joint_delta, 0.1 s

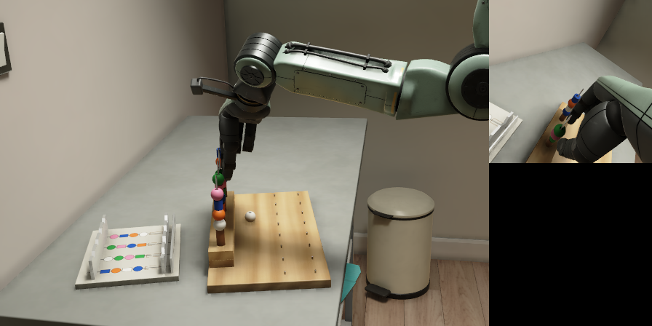R joints 27 5 96 -29 -77 70, 504 -310 141, 18 1 -98, -5 -100 -2, 15, tips 19 32 149, 21 81 150, 8 52 85, -13 49 79. Torso joints 829. Camera 587 813 567, -10 -93 -35, -99 12 -5

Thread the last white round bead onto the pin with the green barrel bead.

R500474526474480573499t500499500i500500500m500500503r500500501
